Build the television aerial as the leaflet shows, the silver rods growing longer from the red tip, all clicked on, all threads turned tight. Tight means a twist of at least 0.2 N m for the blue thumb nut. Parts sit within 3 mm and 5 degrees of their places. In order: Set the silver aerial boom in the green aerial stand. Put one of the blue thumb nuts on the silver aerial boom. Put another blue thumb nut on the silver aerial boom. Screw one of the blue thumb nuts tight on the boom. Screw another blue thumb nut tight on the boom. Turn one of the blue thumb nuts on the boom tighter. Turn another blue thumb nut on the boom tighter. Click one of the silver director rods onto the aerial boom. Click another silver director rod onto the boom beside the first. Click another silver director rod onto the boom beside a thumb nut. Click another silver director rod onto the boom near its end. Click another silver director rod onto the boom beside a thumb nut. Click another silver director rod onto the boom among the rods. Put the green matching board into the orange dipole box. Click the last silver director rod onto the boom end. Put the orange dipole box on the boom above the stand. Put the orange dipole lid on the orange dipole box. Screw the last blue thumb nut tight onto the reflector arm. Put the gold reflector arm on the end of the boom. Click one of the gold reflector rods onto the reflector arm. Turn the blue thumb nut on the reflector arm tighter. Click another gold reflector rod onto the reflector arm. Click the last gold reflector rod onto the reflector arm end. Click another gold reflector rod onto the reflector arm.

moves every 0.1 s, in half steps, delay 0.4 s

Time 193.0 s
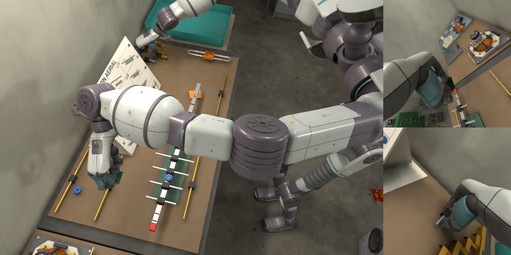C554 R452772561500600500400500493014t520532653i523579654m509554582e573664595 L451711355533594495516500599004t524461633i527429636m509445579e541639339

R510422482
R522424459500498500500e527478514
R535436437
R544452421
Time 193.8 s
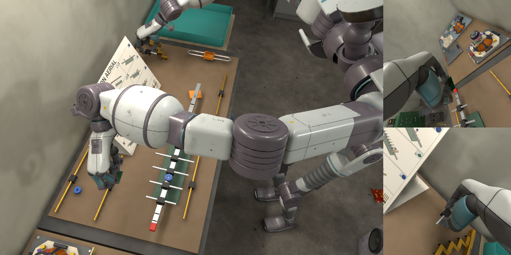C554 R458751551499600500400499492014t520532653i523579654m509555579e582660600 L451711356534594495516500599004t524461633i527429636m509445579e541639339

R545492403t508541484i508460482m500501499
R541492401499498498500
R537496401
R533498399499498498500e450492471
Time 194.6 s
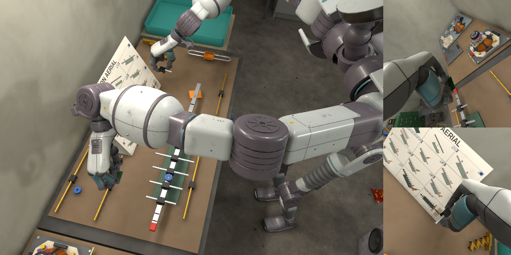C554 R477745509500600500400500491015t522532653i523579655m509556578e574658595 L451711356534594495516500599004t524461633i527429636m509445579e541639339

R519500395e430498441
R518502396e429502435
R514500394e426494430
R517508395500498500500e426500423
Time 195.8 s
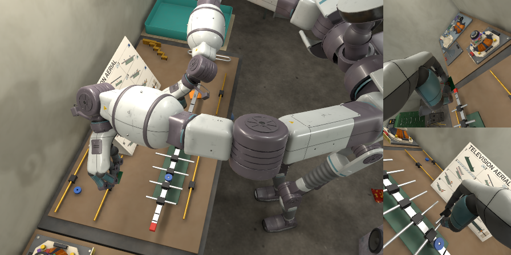C554 R489745441500600500401500487015t522532653i523579655m509556578e530656551 L451711356534594495516500599004t524461633i527429636m509445579e541639339

R500496395500498500500e468504398
R496498395500498500500e473508400
R492496393e479506401
R491500394498498501500e484508398
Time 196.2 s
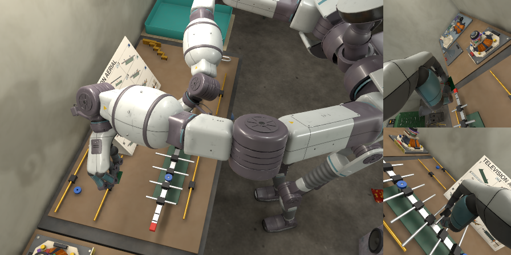C554 R490745417500600500401500486015t522532653i523579655m509556578e520657529 L451711356534594495516500599004t524461633i527429636m509445579e541639339

R489498395e488510398 Lt501495499i501507496m500499500
R484498395e493510397
R483502396500498500500e497512402
R478500397e502512401
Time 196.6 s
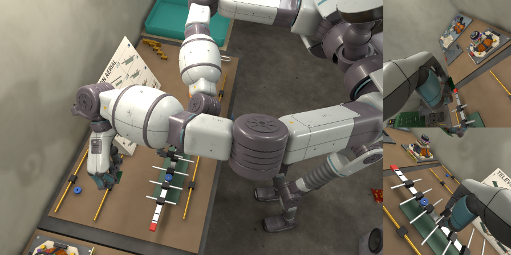C554 R489745394501600500401501485015t522532653i523579655m509556578e516658506 L451711356534594495516500599004t524461633i527429636m509445579e541639339

R476500398499498503500e507514405
R477504402e510516408
R479506410e513516413 Lt501493497i501504498
R483510424e514528429
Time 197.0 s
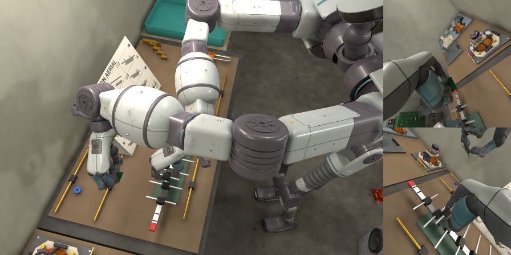C554 R485745371501600501401501483015t522532653i523579655m509556578e515661484 L451711356534594495516500599005t525462634i527430635m509444579e541639339

R484512442e513550451 L500500500
R490518467e510554478
R495522487e507544491
R497514499
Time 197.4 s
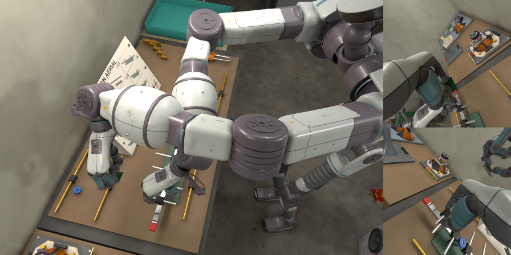C554 R480746351501600501402501483015t522532653i523579655m509556578e518665465 L451711355534594495516500599005t525462634i527430635m509444579e541639339

R499506503498500501500
hold
R500500500
hold
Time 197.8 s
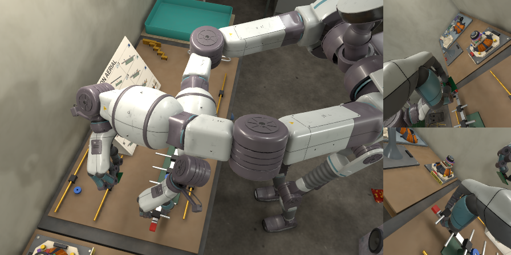C554 R479750344501600501402501483015t522532653i523579655m509556578e519674461 L451711355533594495516500599005t525462634i528430635m509444579e541639339

hold
R497508502500498500500e500514504
R494516501500496500500e501528506
R497520502e503532505
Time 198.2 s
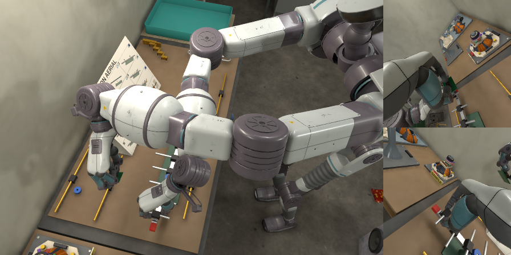C554 R479750344500600500402500483015t522532653i523579655m509556578e519674461 L451711355534594495516500599005t525462634i528430635m509444579e541639339

R498514501e503530505
R500510500e504528502
R500514500e504528502
R499514498e505528501
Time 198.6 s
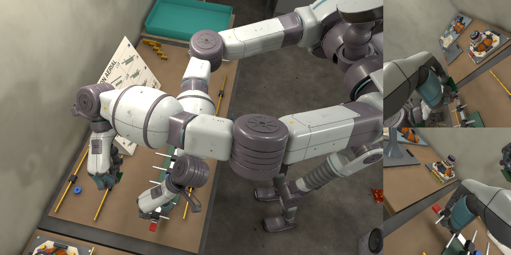C554 R478753344500600500402500481015t522532653i523579655m509556578e520679462 L451711356534594495516500599005t525462634i528430635m509444579e541639339

R500520500e505532501
R500522500e507532500
R500528500e507534500
R500528500500500500500t505541484i508460481
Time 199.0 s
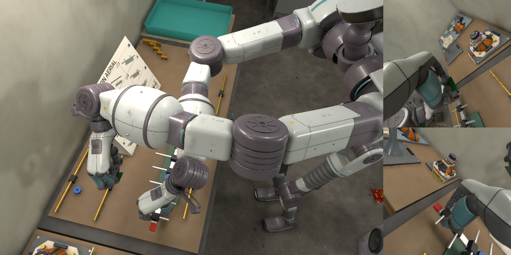C554 R478755344500600500402500481015t521532653i523579655m509556578e520685462 L451711356533594495516500599005t525462634i528430635m509444579e541639339

hold
R497526499 Lt500492496i500504499
hold
R499524498t504531490i506469488
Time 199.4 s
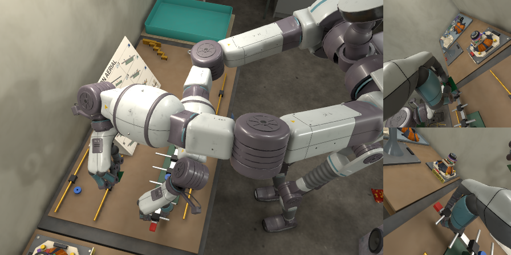C554 R478756344500600499402499481015t521533653i523579655m509556578e521689463 L452711356533594495516500599005t525462634i528430635m509444579e541639339

R499512498t501511498i502489497
R500500496t499500500i497500500
R500498493t497500500
R501496497i497500499
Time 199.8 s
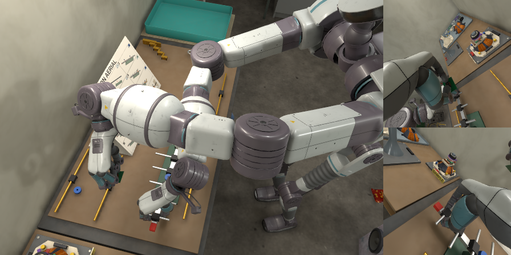C554 R478756345500600500402500482015t522532653i527579655m509556578e521689463 L452711356533594495516500599004t524461634i527429636m509444579e541639339

R501480502t501501499i499500499
R500462504t501499499i499502499
R503454517t501496500i498507500m500499504
R509460534t500492500i498511500m500498509e487474538
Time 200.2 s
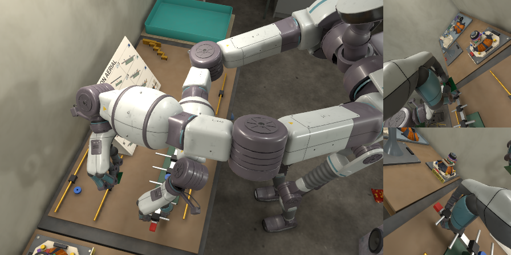C554 R478755344500600500402500481019t520529653i524581655m509556578e521689463 L451711355534594495516500599004t524461634i527429636m509444579e541639339

R513472565500502500500t501491501i499511500m500499510e484480563
R516480590t500490501i499511500m499500509e483488589
R521490606501504497500t500490500i500510500e488498600
R520492609501506497500t500490500i500511500m500500503e493498602
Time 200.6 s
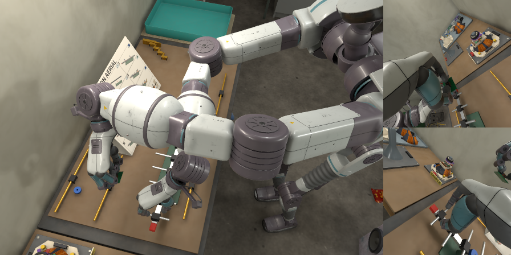C554 R479747348500600500402499481026t521526653i522588655m509555582e519685468 L451711355534594495516500599004t524461634i527429636m509444579e541639339

R520498609502506499500t500493500i500508500m500500502e497498602
R520502609502506499500e502500601
R519504610501506497500e508500600
R516502609501506497500e514500601
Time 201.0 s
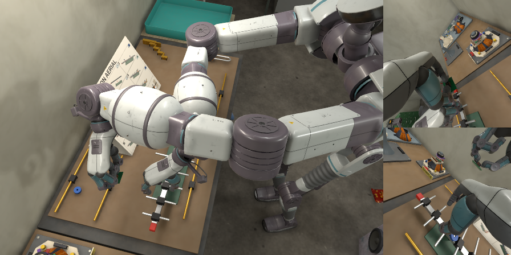C554 R483743369499600499401499484045t521513653i521602655m508554591e516683489 L451711356533594495516500599004t524461634i527429636m509444579e541639339

R515504612502506499500e518500601
R515506612503506498500e523498601
R511506609501508497500e527496600
R509506609501508497500e531496600
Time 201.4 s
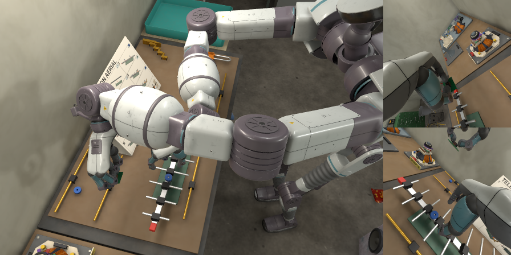C554 R487743393499600499401499488051t521509653i521606655m508554593e518683511 L451711355533594495516500599004t524461634i527429636m509444579e541639339

R508510612502506499500e539496600
R508508612502506499500e543494600
R510506610502506499500e548492597
R514506610501506497500e554492596
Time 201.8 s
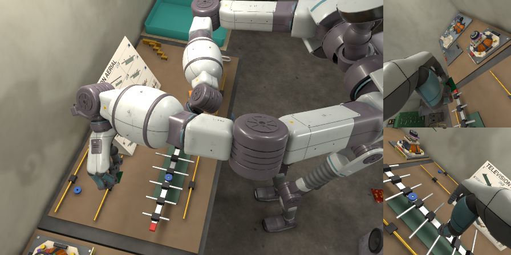C554 R490744417499600499400499493051t521509653i521606655m508554593e524683534 L451711355534594495516500599004t524461634i527429636m509444579e541639339

R515500607502506499500e559488595
R518502608502506499500e564488592
R519500607502506499500e569482592
R520498609502506499500e575482588
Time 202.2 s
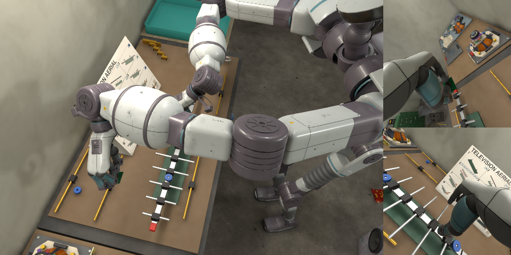C554 R492745441499600499400499498051t521509653i521606655m508554593e535681556 L451711356533594495516500599004t524461634i527429636m509444579e541639339

R522496608502506499500e582480586
R524494607499506498500
R526494606499506498500
R526494606500506500500
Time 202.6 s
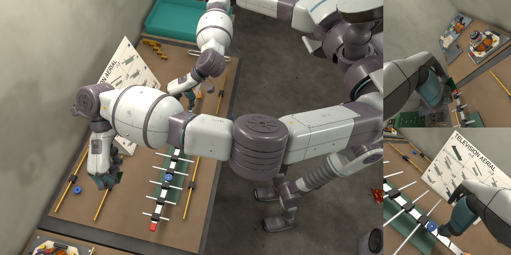C554 R497745465499600500400499502051t521509653i521606655m508554593e550678576 L451711355534594495516500599004t524461634i527429636m509444579e541639339

R527494607502506499500
R528494606502508499500
R530496605
R530498605500506500500
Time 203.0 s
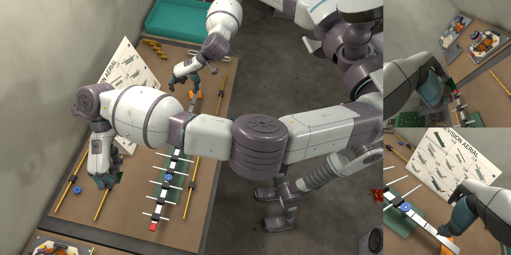C554 R502744488499600500400499506051t521509653i521606655m508554593e571674593 L451711356534594495516500599004t524461634i527429636m509444579e541639339

R533500606500508500500
R534504605499506498500
R535506602502506499500
R535510602502506499500
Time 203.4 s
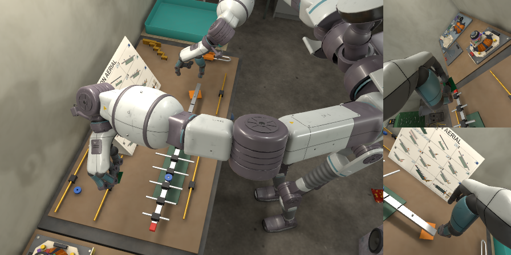C554 R509743511499600500401499511051t521509653i521606655m508554593e595669605 L451711356534594495516500599004t524461634i527429636m509444579e541639339

R537514601500506500500e608476513
R541520601500506500500e609480507
R544526597500506500500
R546532596500506500500
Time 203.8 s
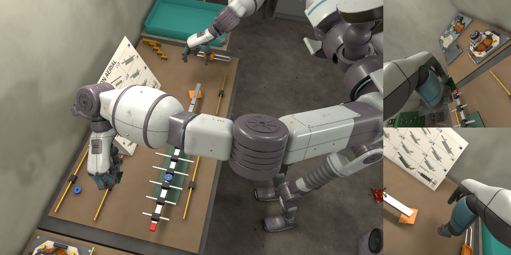C554 R517744534500600501401500516051t521509653i521606655m508554593e620662611 L451711356534594495516500599004t524461634i527429636m509444579e541639339

R544534590500506500500
R539536581500506500500e563482493
R532536565500506500500e543490493
R524534548e527494495
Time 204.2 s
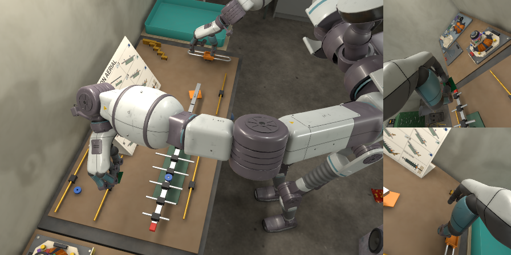C554 R526750555500600500402500520051t521509653i521606655m508554593e641657612 L451711356533594495516500599004t524461634i527429636m509444579e541639339

R514534527502502499500e504498500
R503530510e492506502
R498516501
hold
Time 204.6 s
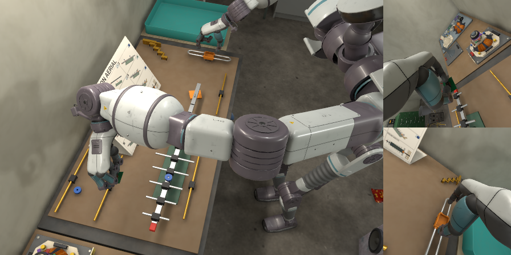C554 R534757570499600500403499523051t521509653i521606655m508554593e652653610 L451711356533594495516500599004t524461634i527429636m509444579e541639339

hold
R502500499
R502504499t500503500i500498500
R502516499t500506500i500495500
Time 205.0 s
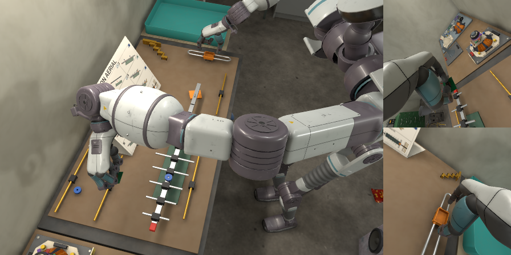C554 R534761571500600501403500524051t521509653i521606655m508554593e651654611 L451711356534594495516500599004t524461634i527429636m509444579e541639339

R503528498
R503530498t500505500i500495500
R502526499t500504500i500495500 Lt501494497i501505497
R501518502i500495500
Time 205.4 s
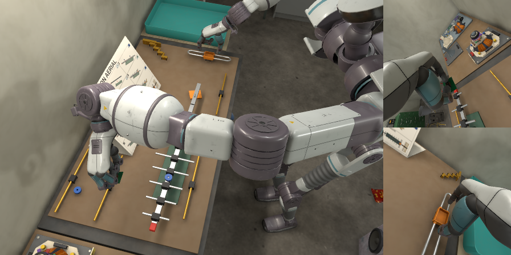C554 R534763571500600501403500524047t521512653i521604655m508554593e650654611 L451711356533594495516500599004t524461634i527429636m509444579e541639339

R501508502t500503500i500495500
R500502500t500504500i500495500
Rt500504500i500495500
Rt500504500i500495500
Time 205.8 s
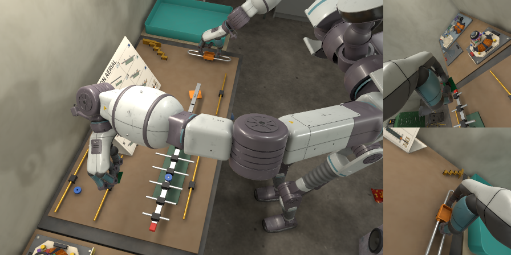C554 R535768571500600501403500524039t521517653i521598655m508554593e648656611 L451711356534594495516500599004t524461634i527429636m509444579e541639339

Rt500504500i500495500
Rt501504500i501495500
Rt501500500i500499500
Rt501515497i502485497m500500498
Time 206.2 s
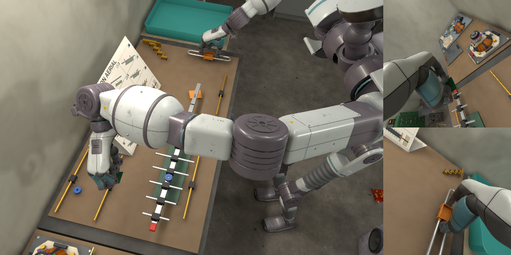C554 R535768571500600501403500524032t521521653i522593655m508554593e647656611 L451711355534594495516500599004t524461634i527429636m509444579e541639339

Rt502531492i504470491m500499496
Rt504543486i507459485
Rt504541487m500500496
R500498500t504542487i507458485m500500496
R500482500m500500496
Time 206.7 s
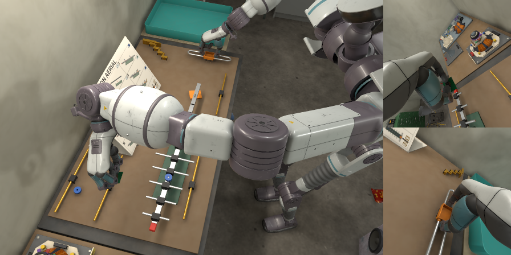C554 R535768571500600501403500524027t522524653i522589655m508554591e647656611 L451711356534594495516500599004t524461634i527429636m509444579e541639339

R499466498t504542486m500500496
R495456491
R489454481t511542486m500500496e506500499
R471454459
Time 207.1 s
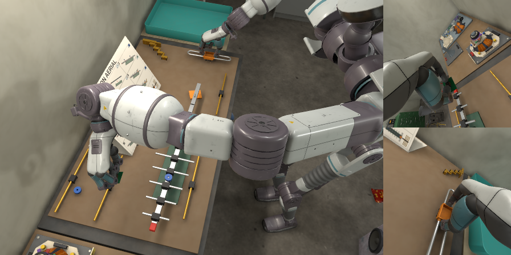C554 R535768571500600501403500524025t520526653i528588655m508554586e648655611 L451711356534594495516500599004t524461634i527429636m509444579e541639339

R456454438t514542486i497459483m500501497
R448462419
R445474412t513542486m500502498
R446482404i502459484
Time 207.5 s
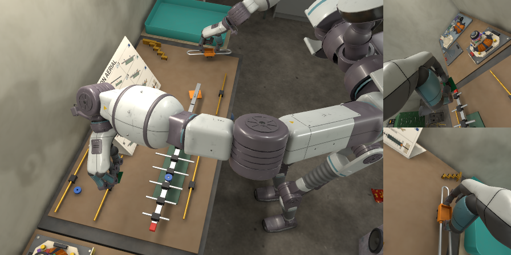C554 R533759568500600501403500524024t516526653i533587655m508554581e648655611 L451711356534594495516500599004t524461634i527429636m509444579e541639339

R449488402
R452492403500502500500
R455494401i504460485
R459490399
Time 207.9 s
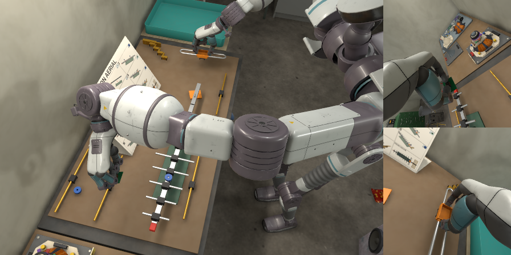C554 R522751550500600501403500524027t525525653i526588655m508556579e629660612 L451711356534594495516500599004t524461634i527429636m509444579e541639339

R464486396t503543485i498459483e383522467
R471482396t511543485i485460482
R477476395
R486476394t513543485i499458483
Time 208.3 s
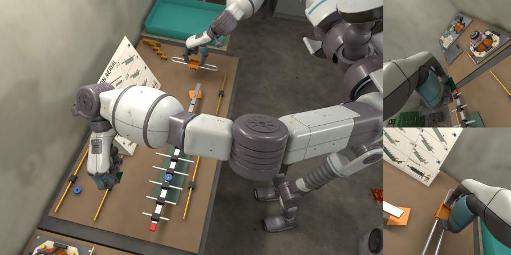C554 R511750529500600501403500525026t525525653i540586655m508556578e604667608 L451711356533594495516500599004t524461634i527429636m509444579e541639339

R492476393t506543485i505461485
R501482392t501543485i506462486e399514439
R509490394e402512433
R514496399t498543486e408514431
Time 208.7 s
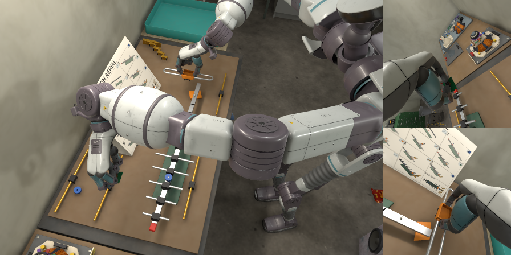C554 R505745506500600501403500525027t530525653i523587654m508556578e580671599 L451711356534594495516500599004t524461634i527429636m509444579e541639339

R521504406e417520431
R520508421t497542486i507461486e433520438
R515514440e452520450
R510520466e473516470
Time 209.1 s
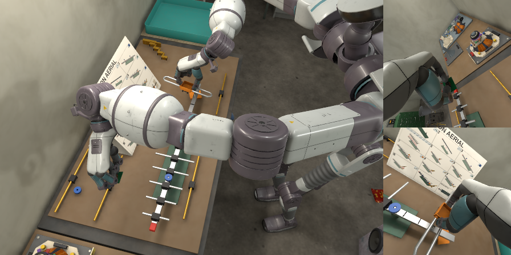C554 R506742483500600501403500525026t533525653i522587654m508556578e559674584 L451711356534594495516500599004t524461634i527429636m509444579e541639339

R506524487t498542486i507460485
R501514497
hold
hold
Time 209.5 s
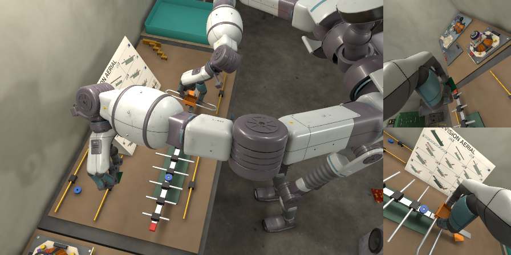C554 R509745467500600501403500525026t530525653i522588655m508556578e548678573 L451711355533594495516500599004t524461634i527429636m509444579e541639339

R502500499i500458484
hold
hold
R499500505500512500500
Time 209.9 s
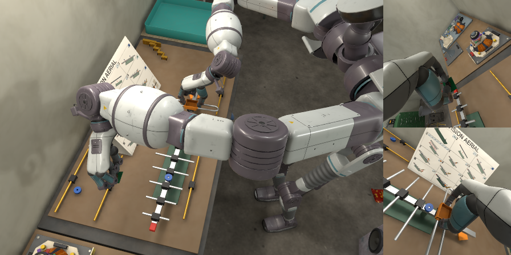C554 R510747467500600501403500525026t524526653i529588655m508556578e547679573 L451711356534594495516500599004t524461634i527429636m509444579e541639339

R501500509500522500500t508542486i498458483
R501504506500516500500
R501510502t510542486
R500514500
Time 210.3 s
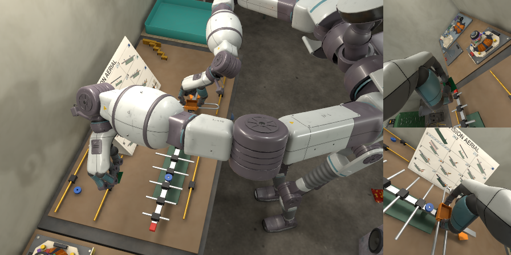C554 R510747467500600501403500526026t521526653i531588656m508556578e547680572 L451711355534594495516500599004t524461634i527429636m509444579e541639339

R500512500
R500510500
R500512500
R501520502e500502500
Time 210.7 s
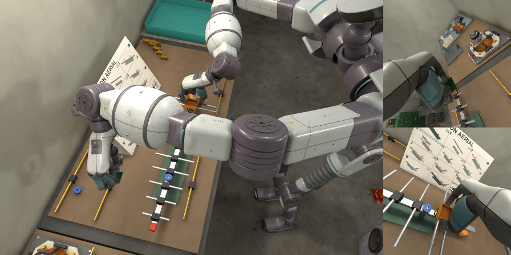C554 R510749468501600501406500535027t525526653i527589655m508556578e546682571 L451711355534594495516500599004t524461634i527429636m509444579e541639339

R501526502
R499532503t499542486i503459484
R499538503
R500538504
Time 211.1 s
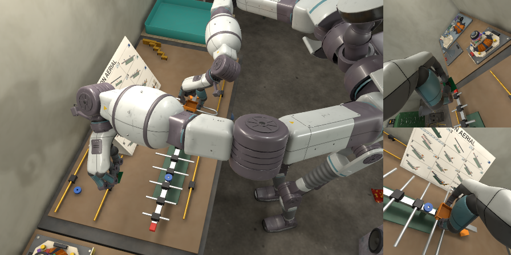C554 R510750467500600501406500535027t527525653i527588655m508556578e546682571 L452711355533594495516500599004t524461634i527429636m509444579e541639339

hold
hold
hold
R500518504501500497500t501524495i503480495
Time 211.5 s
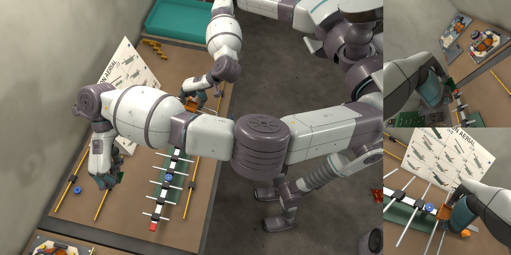C554 R510751467499600501406498534028t523523653i522586653m508556578e546683570 L452711355533594495516500599004t524461634i527429636m509444579e541639339

R500504500500500500500t500501500i500499500
R500502500t500499500i500499500
Ri499500500
Rt500501500i500501500
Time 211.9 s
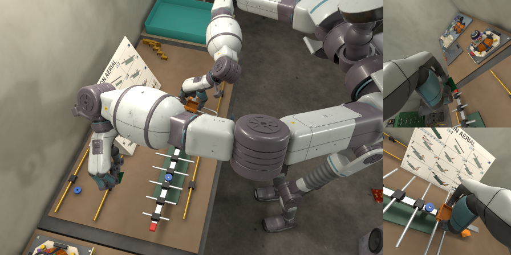C554 R510751467498600501406498535028t524523653i522586654m508556578e546683570 L452711355533594495516500599004t524461634i527429636m509444579e541639339

R500500500t500500499
R500494500t500496500i500504500m500500501
R500488500t499494500i499510501m500499506
R500480500t498494500i499513500m500500507
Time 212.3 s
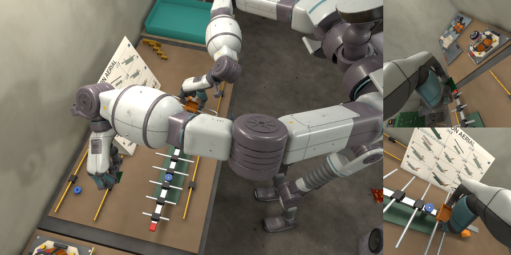C554 R510751467498600501406498535032t523520653i522588654m508556578e546683570 L451711356533594495516500599004t524461634i527429636m509444579e541639339

R500476500t498498500i499508500m500500507e497484499
R500478500m500500507e497482499
R500484500m500499506
R500492500t500501500m500499505
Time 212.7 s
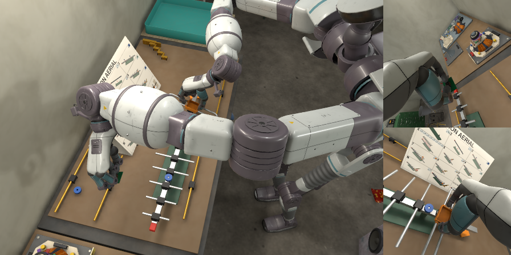C554 R510748467498600501406498535041t523515653i521598654m508555583e546682570 L451711356534594495516500599004t524461634i527429636m509444579e541639339

R500498500
hold
Rm500500501
R500498500i500500501
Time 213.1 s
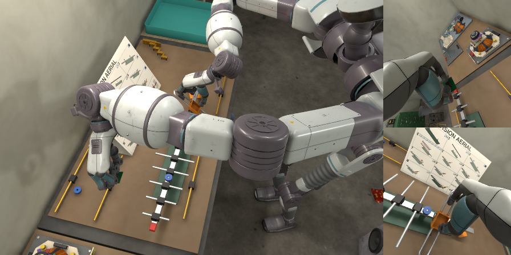C554 R510744467498600500406498535043t521515653i521601654m508555591e546679571 L451711355534594495516500599004t524461634i527429636m509444579e541639339

R499486505
R499474510
R498468520
R495470531i501499500
R493474546
R492480561i500500499e549472552
